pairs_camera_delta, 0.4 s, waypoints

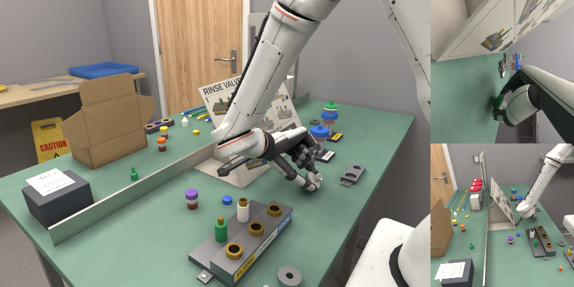R 262 93 772, 74 66 16, 33 -55 77, 24, tips 21 34 177, 21 98 178, 9 61 93, -14 58 83, -30 58 75. Base. Camera 452, -3 -91 -42

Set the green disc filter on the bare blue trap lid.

position x=-1 y=-34 z=-10 rotation rx=+0.2 ry=+0.3 rz=+0.5 grip=-15 thumb thumb_x=+1 thumb_y=+12 thumb_z=-2 index index_x=+1 index_y=-12 index_z=-2 middle middle_x=+0 middle_y=+3 middle_z=-4 ring ring_x=-1 ring_y=+3 ring_z=-4 little little_x=+0 little_y=+1 little_z=-3 | base forward=+0 left=+0 turn_left=+0.0
